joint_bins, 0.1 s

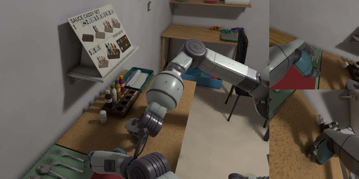R joints 149 1 -113 92 -98 102 -81, 720 102 30, -16 -42 -89, 93 -38 1, 31, tips 21 30 153, 30 81 155, 6 82 154. L joints 124 85 -74 117 76 -46 85, 750 377 185, 35 -66 -66, -88 -48 1, 64, tips 22 -15 153, 30 -100 155, 5 -100 154. Torso joints 258. Base. Camera 487 792 768, 30 -79 -53, -94 -35 0

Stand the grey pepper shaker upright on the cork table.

128 129 129 129 128 127 131 34 128 128 128 128 128 128 128 128 128 128 128 128 128 128 128 128 138 128 128 128 128 128 128 128 128 128 128 128 128 128
